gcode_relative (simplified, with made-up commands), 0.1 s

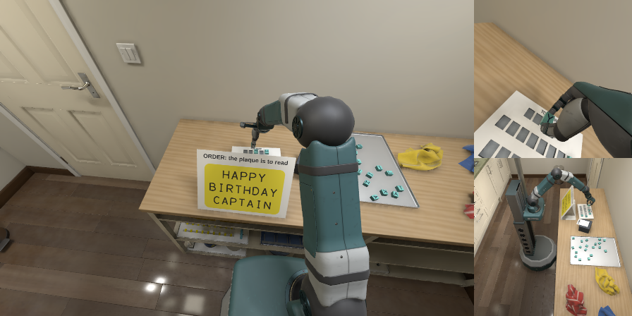R 652 178 97, -19 14 -97, 98 1 -19, 10, tips 15 29 124, 15 63 125, 7 44 63. Base. Camera 17 183 747, 63 7 -77, 12 -99 0

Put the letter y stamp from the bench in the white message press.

G91 G1 X2.3 Y5.4 Z-7.4 A0.2 B0.2 C0.7 S0.0
